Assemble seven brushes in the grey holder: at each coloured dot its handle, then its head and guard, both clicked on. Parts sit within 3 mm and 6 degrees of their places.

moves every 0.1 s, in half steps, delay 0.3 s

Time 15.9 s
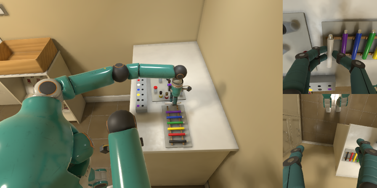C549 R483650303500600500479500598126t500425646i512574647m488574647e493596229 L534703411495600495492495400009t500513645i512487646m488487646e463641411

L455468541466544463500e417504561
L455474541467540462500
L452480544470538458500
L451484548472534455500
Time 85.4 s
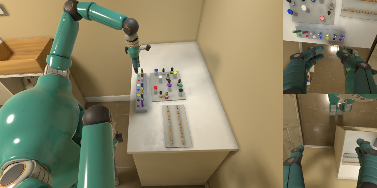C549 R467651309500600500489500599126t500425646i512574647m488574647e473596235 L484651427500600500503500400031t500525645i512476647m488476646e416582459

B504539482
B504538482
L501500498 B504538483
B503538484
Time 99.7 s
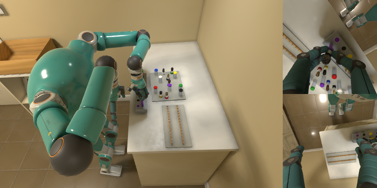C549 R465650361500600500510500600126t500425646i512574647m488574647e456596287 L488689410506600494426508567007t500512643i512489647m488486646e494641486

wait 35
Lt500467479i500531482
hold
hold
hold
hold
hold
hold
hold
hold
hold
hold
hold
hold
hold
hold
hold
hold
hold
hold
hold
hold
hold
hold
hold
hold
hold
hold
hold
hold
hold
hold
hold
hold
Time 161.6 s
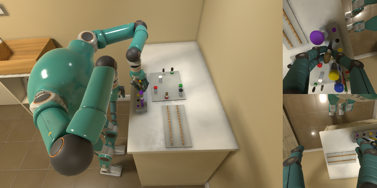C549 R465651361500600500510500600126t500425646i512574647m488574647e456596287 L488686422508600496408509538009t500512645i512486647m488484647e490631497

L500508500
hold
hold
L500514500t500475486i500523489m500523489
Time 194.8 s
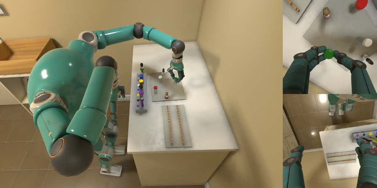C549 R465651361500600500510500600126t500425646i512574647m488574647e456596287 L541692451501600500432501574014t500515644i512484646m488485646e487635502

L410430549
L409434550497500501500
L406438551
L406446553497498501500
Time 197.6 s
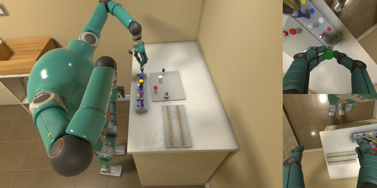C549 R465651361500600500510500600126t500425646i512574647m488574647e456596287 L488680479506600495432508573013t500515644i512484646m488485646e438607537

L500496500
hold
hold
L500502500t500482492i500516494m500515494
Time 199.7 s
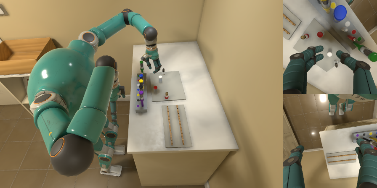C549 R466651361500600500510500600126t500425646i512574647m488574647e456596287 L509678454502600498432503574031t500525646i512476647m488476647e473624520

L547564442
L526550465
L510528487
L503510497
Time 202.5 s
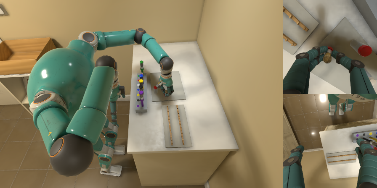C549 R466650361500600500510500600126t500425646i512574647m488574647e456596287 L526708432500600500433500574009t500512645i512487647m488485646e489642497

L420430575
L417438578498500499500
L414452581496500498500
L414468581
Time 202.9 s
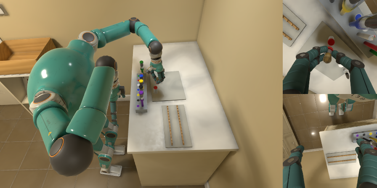C549 R465651361500600500510500600126t500425646i512574647m488574647e456596287 L511688446503600498433503574009t500512645i512487647m488485647e478631514

L436500560497500501500
L464526533
L486524513
hold
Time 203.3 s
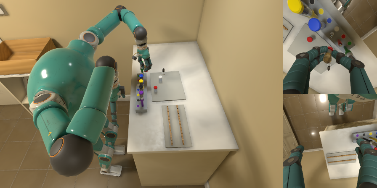C549 R465651361500600500510500600126t500425646i512574647m488574647e456596287 L492678463504600496433506574009t500512645i512487647m488485647e457618531

hold
hold
L502520501497500503500
L504536502496500505500
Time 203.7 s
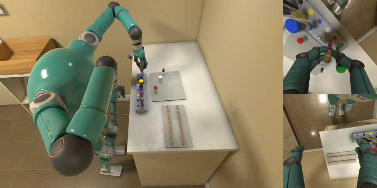C549 R466651361500600500510500600126t500425646i512574647m488574647e456596287 L487681467504600496433506574009t500512645i512487647m488485647e449615534

L503534503
L500524500
L498514499e503498497
L498508499
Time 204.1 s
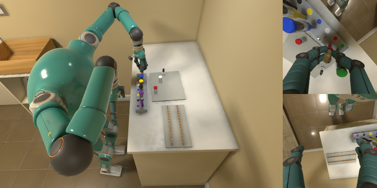C549 R465651361500600500510500600126t500425646i512574647m488574647e456596287 L488685468502600494433506574009t500512645i512487647m488485647e450617534

hold
hold
L499514502t500479489i500519491m500519491
L500524500t500468480i500528485m500528485
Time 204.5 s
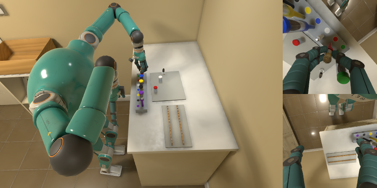C549 R465651361500600500510500600126t500425646i512574647m488574647e456596287 L488688468502600494433506574009t500512645i512487647m488485647e450617534

L499528502t500465476i500531483m500531483
L497530501t500464476
Lt500465476
hold
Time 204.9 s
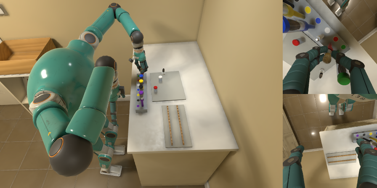C549 R465651361500600500510500600126t500425646i512574647m488574647e456596287 L488689468503600494433506574008t500511644i512487646m488485646e450617534

L498508504
L498496504
L499494502
hold
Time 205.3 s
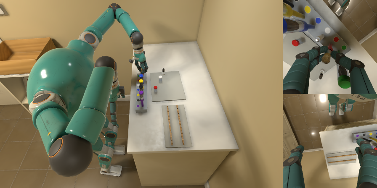C549 R465651361500600500510500600126t500425646i512574647m488574647e456596287 L488690467503600493433507574007t500510644i512487647m488485646e450618534

L498496499
hold
hold
L500504500500500500500t500473484i500525488m500525489
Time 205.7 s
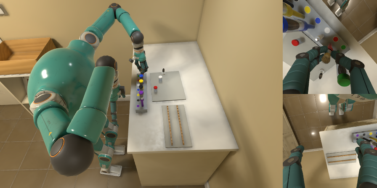C549 R466651361500600500510500600126t500425646i512574647m488574647e456596287 L488689468502600493433506574007t500510643i512487647m488485647e450617534

L500506500t500490496i500509497m500509497
Lt500501500i500499500m500499500
L500502500t500502500i500498500m500498500
Lt500503500i500497500m500497500
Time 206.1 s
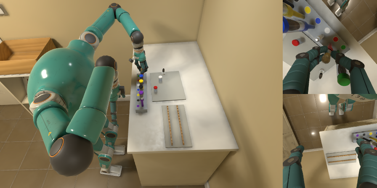C549 R466650361500600500510500600126t500425646i512574647m488574647e456596287 L488689468502600494433506574007t500510643i512487647m488485647e450617534

L500498500t500503500i500496500m500496500
L499474502t500511500i500490499m500491499
L502442501t500512501m500493499
L506410496t500508501i500495500m500497500
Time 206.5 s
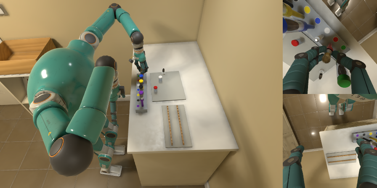C549 R465651361500600500510500600126t500425646i512574647m488574647e456596287 L488689468502600494433506574014t500514644i512484647m488481647e450618534

L513400486502500501500
L537440459504500502500
L559498434506500502500
L566550426506500502500
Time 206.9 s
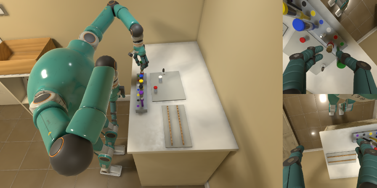C549 R465650361500600500510500600126t500425646i512574647m488574647e456596287 L489675467503600494433506574032t500525645i512476647m488475646e449613534

L562578431506498502500
L552594439504498500500e572562439
L545598445503500499500
L534582460503500499500
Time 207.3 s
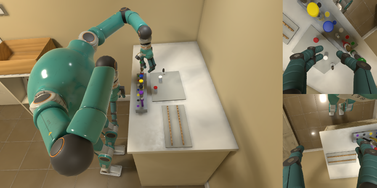C549 R466651361500600500510500600126t500425646i512574647m488574647e456596287 L501677454500600497433502574032t500525645i512476647m488476647e467621525

L522558474
L509532489
hold
hold
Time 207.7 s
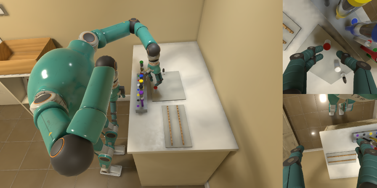C549 R466651361500600500510500600126t500425646i512574647m488574647e456596287 L509695444500600500432500574032t500525645i512476647m488476647e480634513

hold
L501510498500496500500
L501520498500492500500
L500530500500492500500
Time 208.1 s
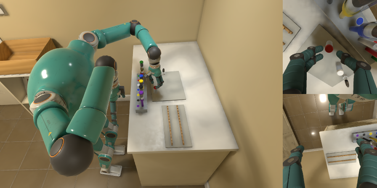C549 R465651361500600500510500600126t500425646i512574647m488574647e456596287 L510698443500600500432500573032t500525645i512476647m488476647e481637511

L500534500
L500528500
L500514500t500497501i500505500m500504500
Lt500489501i500512500m500512500
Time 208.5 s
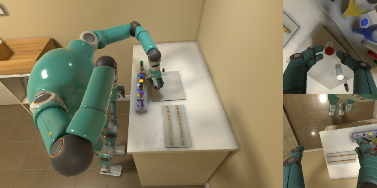C549 R465651361500600500510500600126t500425646i512574647m488574647e456596287 L510702443500600500429500570032t500525645i512476647m488476647e481639511

Lt500496500i500503499m500503500
Lt500492497i500507498m500507498
Lt500484493i500514495m500513495
Lt500475488i500521492m500520492
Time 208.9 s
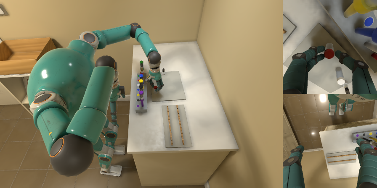C549 R465651361500600500510500600126t500425646i512574647m488574647e456596287 L510705443500600500429500570020t500519646i512482647m488482647e481641510

L500496500t500476488i500521492m500520492
L495474507
L487446514500502500500i500519492
L477420527498502499500
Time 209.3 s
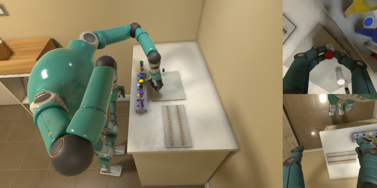C549 R465651361500600500510500600126t500425646i512574647m488574647e456596287 L510705443500600500429500570014t500516645i512485646m488485646e481641510

L468404539498502499500
L462396544498502499500e457430545
L459398546498502499500e452428542
L458400547498504499500
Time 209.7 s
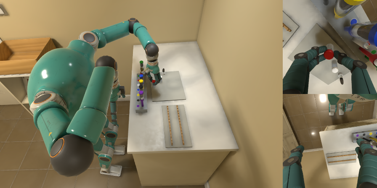C549 R466651361500600500510500600126t500425646i512574647m488574647e456596287 L506692447501600499430501571014t500516644i512485646m488485646e478635514

L454408552
L448424561498504499500
L447452562498504499500
L462496543498502499500
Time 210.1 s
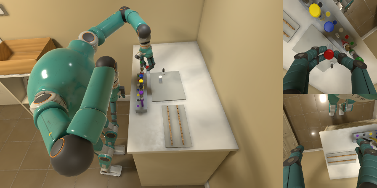C549 R465651361500600500510500600126t500425646i512574647m488574647e456596287 L499673456502600498431503572014t500516644i512485646m488485646e467620524

L483530519
L498530506
L502512501
hold
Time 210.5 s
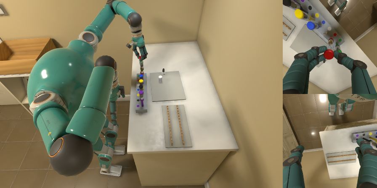C549 R465650361500600500510500600126t500425646i512574647m488574647e456596287 L488663467504600496433506574014t500516644i512485646m488485646e449610533

hold
L499506497
L500516496
L502530496
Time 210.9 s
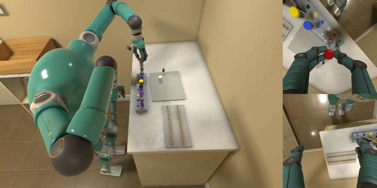C549 R465651361500600500510500600126t500425646i512574647m488574647e456596287 L488666468503600496433505574014t500516644i512485646m488485646e448610534

L501542498
L498548499
L498546499
L500538500
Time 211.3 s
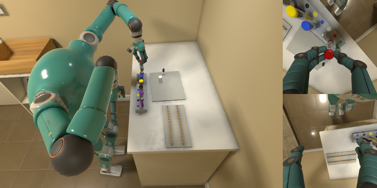C549 R465651361500600500510500600126t500425646i512574647m488574647e456596287 L488671467503600496433505574014t500516644i512485646m488485646e449611534

L500532500
L500522500
L498520499
Lt500479490
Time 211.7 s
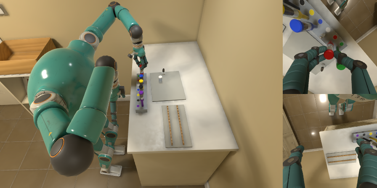C549 R465651361500600500510500600126t500425646i512574647m488574647e456596287 L488679467503600496433505574014t500516644i512485646m488485646e450615534

L499514502t500478489
L498502504
L499490502
L500488500
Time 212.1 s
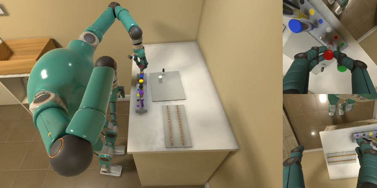C549 R465651361500600500510500600126t500425646i512574647m488574647e456596287 L488681467504600496433506574013t500515644i512485646m488484646e451616534

L500492500
hold
hold
L502502501t500483492i500515494m500514494
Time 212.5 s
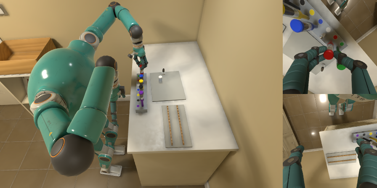C549 R466651361500600500510500600126t500425646i512574647m488574647e456596287 L488679467503600496433505574013t500515644i512485646m488484646e451615534

L500504500t500494498i500505499m500505499
L500504500t500501500i500499500m500499500
Lt500502500i500498500m500498500
Lt500502500i500497500m500497500
L500494500t500503500i500496500m500496500
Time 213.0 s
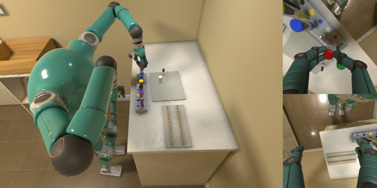C549 R465651361500600500510500600126t500425646i512574647m488574647e456596287 L488679467503600496433505574014t500516644i512485646m488484646e450615534

L500470500t500506501i500493500m500494500
L506446502
L528446516502492501500i500497500m500497500
L554466532503482503500
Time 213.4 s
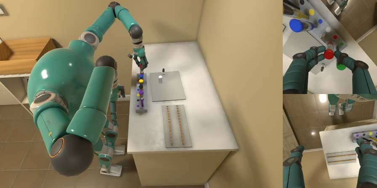C549 R465651361500600500510500600126t500425646i512574647m488574647e456596287 L488679467503600496433505574021t500519644i512481647m488481646e450615534

L578510542503474503500t500501500e520510493
L590550549503472503500
L590574549501472503500
L588586548502472501500
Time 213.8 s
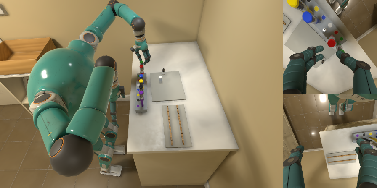C549 R465651361500600500510500600126t500425646i512574647m488574647e456596287 L494669470503600497428504569031t500524645i512476647m488476646e451613533

L585588545504472502500
L580586543504474502500
L560572532503480499500
L538556523501488498500
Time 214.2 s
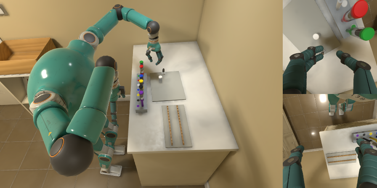C549 R465651361500600500510500600126t500425646i512574647m488574647e456596287 L513682481501600498415501553031t500525645i512476647m488476646e458620531

L519530510501494498500
hold
hold
hold
